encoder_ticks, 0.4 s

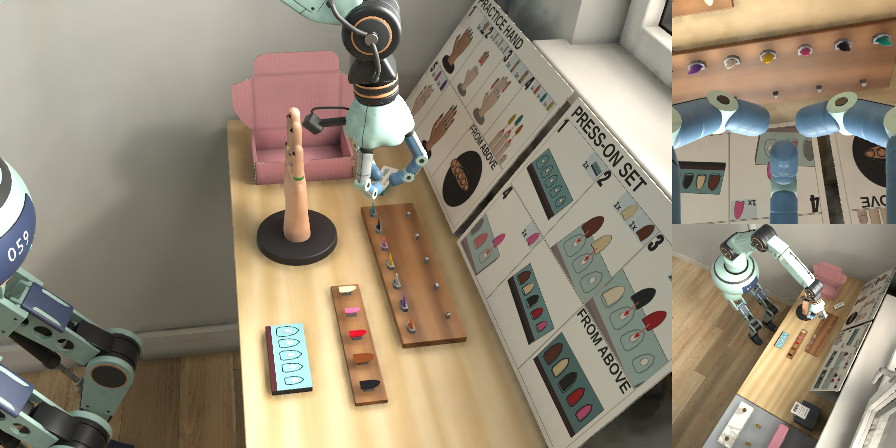R joints -4 38 77 2 48 -63, 600 48 159, 12 4 -99, 41 91 9, 18, tips 0 -18 133, 14 8 133, -14 8 133. Torso joints 228. Camera 586 -786 747, -5 78 -62, 100 8 2
2006,2479,2928,2067,2595,1334,18,0,-18,133,14,8,133,-14,8,133,228

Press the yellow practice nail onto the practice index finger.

2011,2512,2910,2068,2586,1297,18,0,-17,133,14,9,133,-15,8,133,228
